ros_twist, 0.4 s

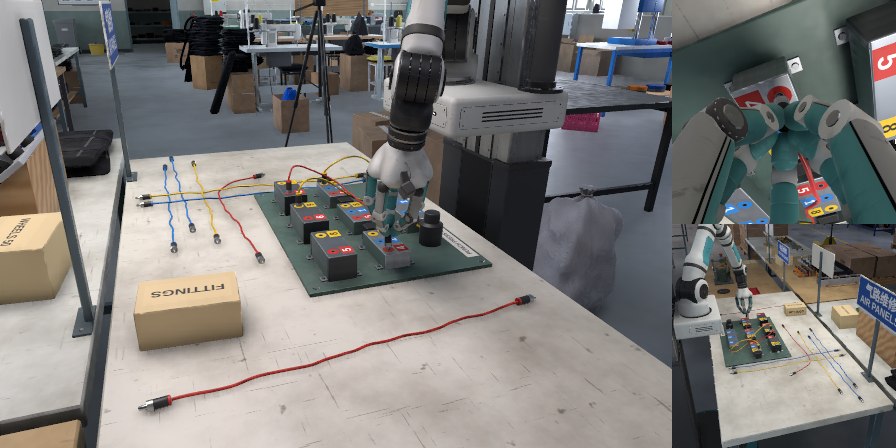R 348 347 87, 5 -17 -98, 26 -95 18, 6, tips 0 -12 147, 12 -4 148, 6 8 147, -6 9 147, -12 -4 148. Base. Camera 714 1095 437, -31 -87 -39, -94 34 0

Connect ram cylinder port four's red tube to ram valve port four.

twist: {linear: {x: -0.001, y: -0.001, z: -0.019}, angular: {x: 0.06, y: 0.01, z: 0.00}}
gripper: {position: 0.000}
thumb: {thumb_x: 0.000, thumb_y: 0.000, thumb_z: 0.000}
index: {index_x: 0.000, index_y: 0.000, index_z: 0.000}
middle: {middle_x: 0.000, middle_y: 0.000, middle_z: 0.000}
ring: {ring_x: 0.000, ring_y: 0.000, ring_z: 0.000}
little: {little_x: 0.000, little_y: 0.000, little_z: 0.000}
cmd_vel: {linear: {x: 0.000, y: 0.000}, angular: {z: 0.000}}
